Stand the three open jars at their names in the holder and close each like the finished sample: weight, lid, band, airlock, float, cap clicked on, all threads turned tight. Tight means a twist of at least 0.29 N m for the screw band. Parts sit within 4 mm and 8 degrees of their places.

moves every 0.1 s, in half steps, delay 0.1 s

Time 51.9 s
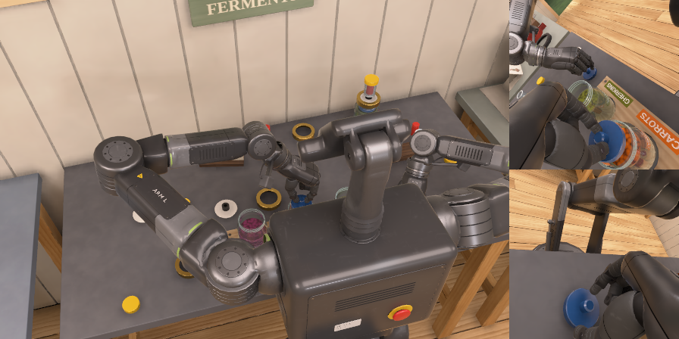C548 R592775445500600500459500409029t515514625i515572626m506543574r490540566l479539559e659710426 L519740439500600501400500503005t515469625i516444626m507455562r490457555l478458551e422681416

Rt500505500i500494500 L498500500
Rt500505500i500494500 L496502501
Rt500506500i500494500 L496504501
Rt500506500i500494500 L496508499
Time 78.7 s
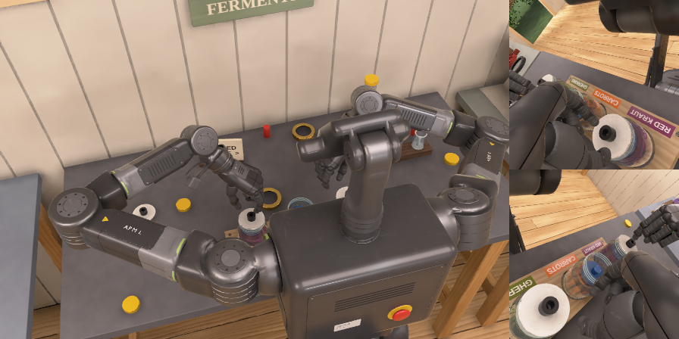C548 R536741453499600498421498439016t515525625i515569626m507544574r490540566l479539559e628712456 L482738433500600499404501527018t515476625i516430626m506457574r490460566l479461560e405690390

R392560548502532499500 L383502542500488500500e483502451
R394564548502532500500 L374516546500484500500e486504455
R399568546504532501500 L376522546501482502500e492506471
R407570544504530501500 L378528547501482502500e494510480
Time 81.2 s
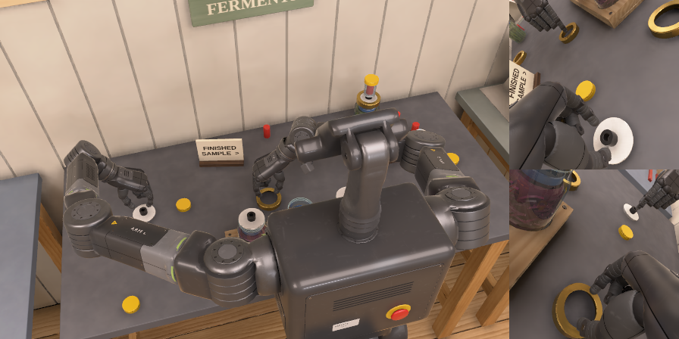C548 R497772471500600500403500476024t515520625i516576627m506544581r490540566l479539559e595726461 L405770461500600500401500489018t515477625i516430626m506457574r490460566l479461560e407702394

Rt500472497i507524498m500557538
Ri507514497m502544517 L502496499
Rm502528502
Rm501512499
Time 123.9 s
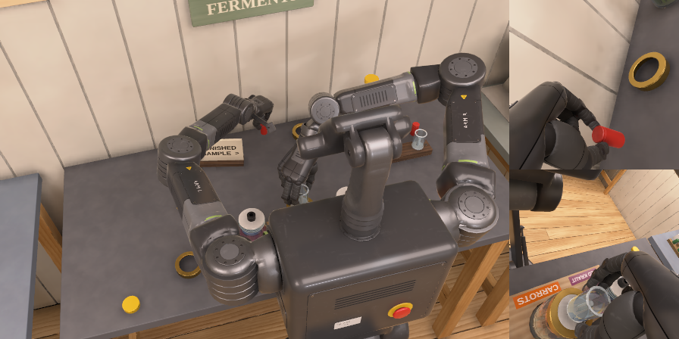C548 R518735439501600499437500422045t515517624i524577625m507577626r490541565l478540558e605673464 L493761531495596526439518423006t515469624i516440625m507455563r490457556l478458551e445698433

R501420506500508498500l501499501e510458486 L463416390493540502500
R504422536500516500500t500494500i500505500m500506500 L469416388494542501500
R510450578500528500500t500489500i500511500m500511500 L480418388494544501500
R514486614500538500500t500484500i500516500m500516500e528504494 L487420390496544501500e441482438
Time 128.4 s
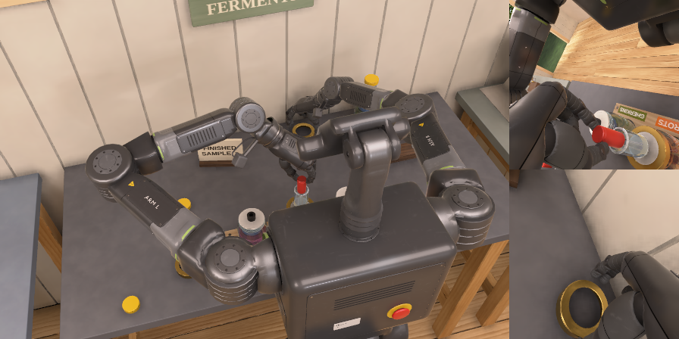C548 R526776539500600500415500553084t515497624i524596625m507596626r490541566l479539560e588703467 L518722439518598513410511541006t515469624i516440625m507455563r490457556l478458551e419684414

R502508499i500495500 L500510498
R500504498t500504500i500495500m500495500 L501508496
Rt500504500i500495500m500495500 L501508496
Rt500504500i500495500m500495500 L500508498
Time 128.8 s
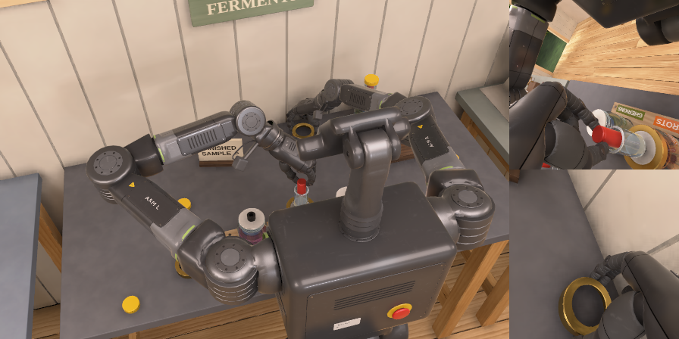C548 R527779540500600500415500553074t515502625i524590625m507591626r490541566l479539560e587705467 L518724439518598513410511541006t515469624i516440625m507455563r490457556l478458551e419685414

Rt500501500i500499500m500495500 L500510498
Rm500500499 L500510498
Rt500509500i500496500m500497499r500500499l500500499 L500508498
Rt500518500i499491500m500493499r500500497l500500497 L500504498
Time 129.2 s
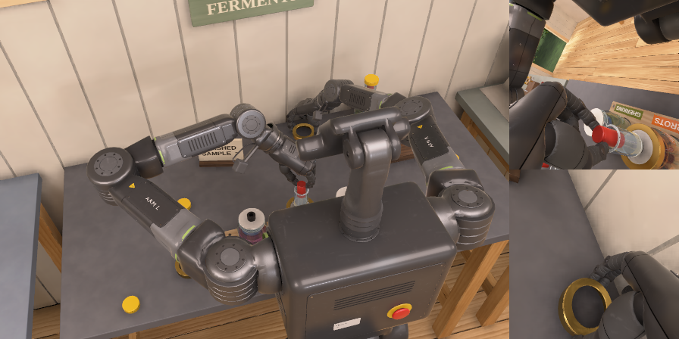C548 R527779539500600500415500553070t515502624i524588625m507587626r490541566l479539560e587705467 L518726439518598513410511541006t515469624i516440625m507455563r490457556l478458551e419686414

Rt501524499i499488500m499489499l501500497
Rt501522499r500500497
Rt501523498i499487499m500488498r500500497l501501497
hold
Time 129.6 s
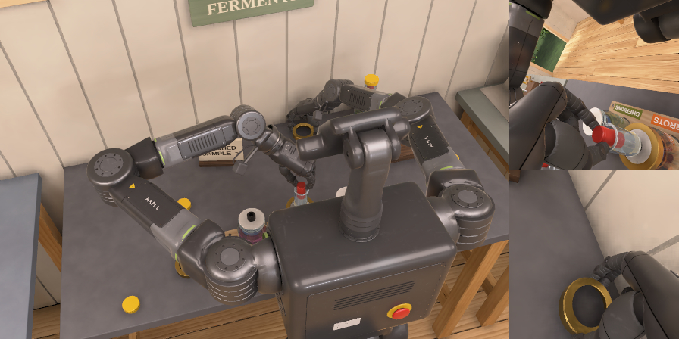C548 R527779539500600500415500553067t515505625i524587625m506586625r490541563l479539557e587705467 L518727439518598513410511541006t515469624i516440625m507455563r490457556l478458551e419687414

R499486494500496500500r500500497l500500498 Lt501490497i501509497
R498464489500488500500i499488500m500489499r500500497l500500498e507476504 Lt501500500i500501500
R496448474500472500500 Lt500501500i500499500
R492448449500456500500r500501497l500501498 Lt500501500i500499500
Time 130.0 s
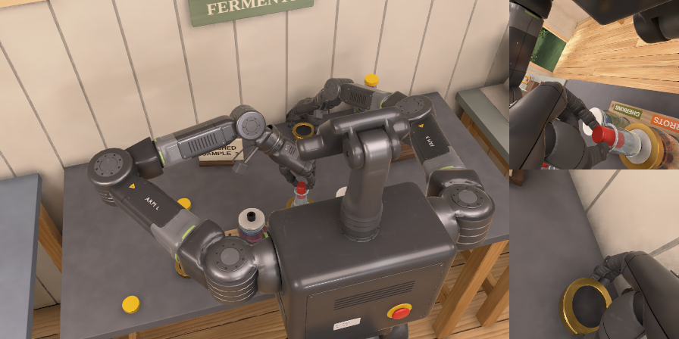C548 R526776539500600500413500550066t515505624i524586625m507586625r490540560l479539554e588703467 L518727439518598513410511541008t516470624i516439625m507455563r490457556l478458551e419687414

R488460423500440500500 Lt500501500i500498500
R486470406500428500500 L502498499t500502500i500498500
R484480397500420500500t502523498r499501498l500501499e516498502 L500488498t500505500i500494500m500500503r500500503l500501502
R482490395498418500500e502500500 L497470497t500504500m500500505r500501504l500502505
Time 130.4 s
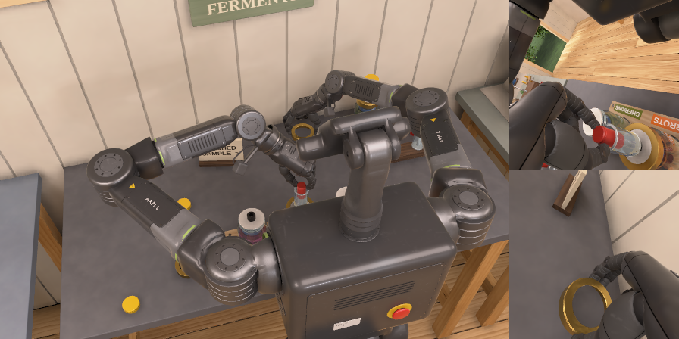C548 R524768526501600500401501516066t515505624i524587625m507586625r491541557l479540552e595698467 L518727439518598513410511541011t516472624i515437625m507455563r490457556l478458551e419687414

R482494397498418501500e492502500 L476456496m500502508r500503504l500501504
R481494399498422501500 L450454494500498500500m499501507r500502505
R482496405498430500500 L418462491m499500506r500500504l501500502e450494434
R484496414498442500500 L392476486500498500500m500500502r500500504e441504414
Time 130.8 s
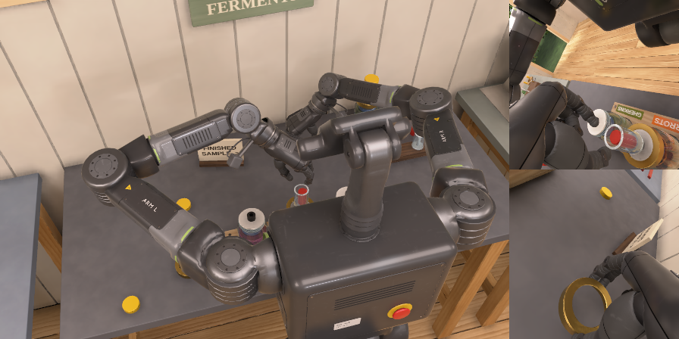C548 R521767507500600500407500463066t515505624i524587625m507586625r490542556l478541551e596698467 L514720439518598513409511541016t515476624i515431625m507457571r490460561l478460556e417684410

R486496429498456500500 L376490485500496500500m500500502l500500502e440512399
R490496446498468500500 L372500484498496500500r500500502l500500502e445518394
R494498464500480500500 L376504485498496500500e458518401
R498500481500490500500 L382508486r500500501e468514410
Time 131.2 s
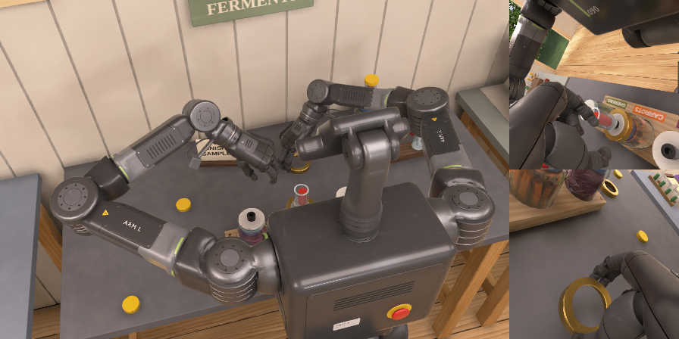C548 R519766494500600500422500437066t515505624i524587625m507586625r490542556l478541551e594698467 L495717437518597514409511539017t515476624i516431625m506457573r490460565l478460558e406686392

R501498494 L398506488500498502500i499500500
L414506490l501501501
L432504492498498501500
L452502495
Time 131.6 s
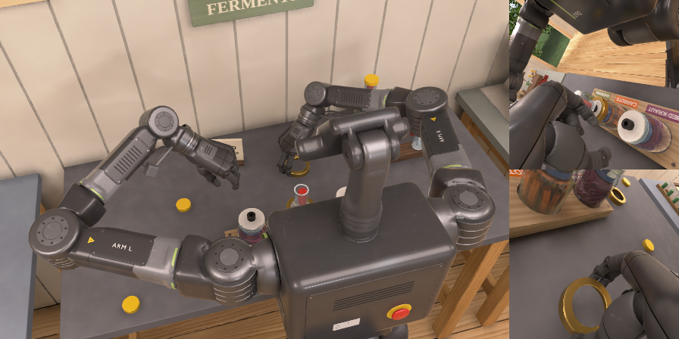C548 R518767491500600500426500432066t515505624i524587625m507586625r490542556l478541551e594698467 L472719434519597514408512537017t515476624i515431625m506457574r490460566l478460559e401688376

L470500495
hold
hold
hold
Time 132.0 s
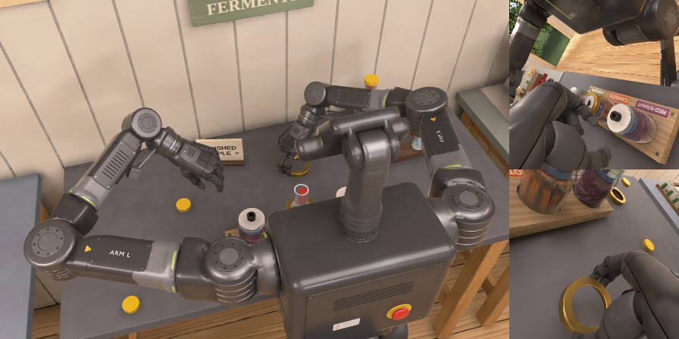C548 R518767491500600500426500432066t515505624i524587625m507586625r490542556l478541551e594698467 L463719433518597513408513536017t515476624i515431625m506457574r490460566l479461560e400689372

hold
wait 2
L504498499
hold
R504498499
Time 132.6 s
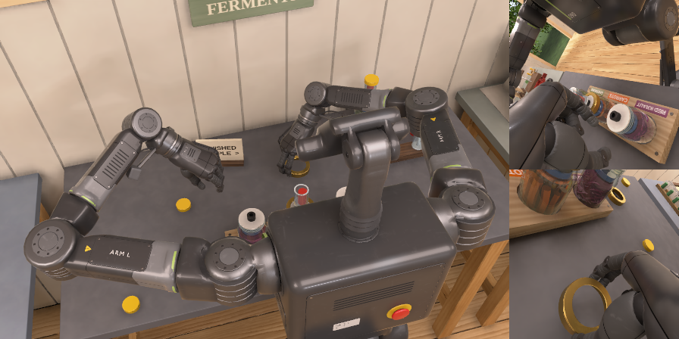C548 R518767491500600500426500432066t515505624i524587625m507586625r490542556l478541551e594698467 L463719433518597513408512536017t515476624i515431625m506457574r490460566l479461560e400689372

hold
hold
B500499500
B497493500
